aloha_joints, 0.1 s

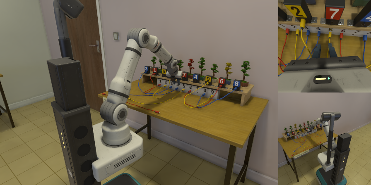R joints -10 26 101 17 19 -24, 701 139 104, 54 20 -82, 35 -94 0, 26. Torso joints 310. Base. Camera -370 -766 568, 57 74 -36, 78 -63 -4
[-0.181, 0.457, 1.754, 0.294, 0.339, -0.424, 0.24, 0.310, 0.000, 0.000, 0.000]

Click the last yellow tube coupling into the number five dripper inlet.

[-0.188, 0.335, 1.853, 0.485, 0.416, -0.733, 0.24, 0.310, 0.000, 0.000, 0.000]
